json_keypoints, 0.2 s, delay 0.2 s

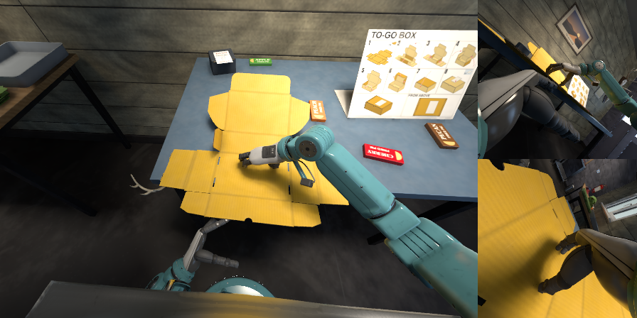R 500 -38 818, 36 1 -93, 3 100 2, 80, tips 15 -1 124, 21 94 125, 4 95 125. L 273 32 785, 17 -98 8, -95 -18 -24, 96, tips 15 12 123, 20 -104 125, 4 -106 125. Base. Head 4 54. Camera 150 5 1325, 59 4 -81, 7 -100 0
{"right": {"points": [457.4, -39.3, 929.9, 498.8, -87.8, 816.6, 501.7, 12.4, 819.0], "thumb": [15.4, -1.1, 124.3], "index": [21.0, 93.6, 125.4], "middle": [3.8, 94.8, 125.1]}, "left": {"points": [253.3, 150.5, 775.5, 217.9, 22.0, 770.9, 328.6, 42.9, 798.6], "thumb": [15.2, 12.3, 123.0], "index": [19.9, -104.3, 124.6], "middle": [4.2, -106.3, 125.1]}, "base": [0.0, 0.0, 0.000], "head": [0.070, 0.942]}

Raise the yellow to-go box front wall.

{"right": {"points": [457.6, -41.7, 915.9, 497.6, -81.1, 801.8, 500.1, 3.0, 804.7], "thumb": [25.1, 11.0, 125.3], "index": [21.8, 87.8, 126.2], "middle": [3.8, 94.7, 125.4]}, "left": {"points": [273.3, 151.6, 856.0, 252.9, 23.6, 824.8, 361.1, 51.4, 855.9], "thumb": [15.1, 12.0, 123.1], "index": [21.3, -107.4, 123.6], "middle": [4.1, -106.5, 125.1]}, "base": [-0.1, 0.0, 0.000], "head": [0.072, 0.942]}
